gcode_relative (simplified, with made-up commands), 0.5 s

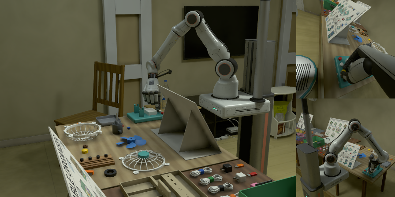R 435 -187 56, -13 9 -99, 53 85 0, 1, tips 22 49 176, 23 80 178, 10 63 92, -14 60 82, -30 58 74. Base. Camera 1085 1624 631, -30 -92 -26, -95 31 -1

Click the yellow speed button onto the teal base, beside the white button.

G91 G1 X0.0 Y0.0 Z0.0 A0.0 B0.0 C0.0 S9.7
M100 (thumb) 0.1 -9.8 0.7
M100 (index) -1.1 10.8 0.9
M100 (middle) 0.1 -0.6 0.6
M100 (ring) 0.2 -0.3 0.3
M100 (little) -0.8 1.0 -1.1
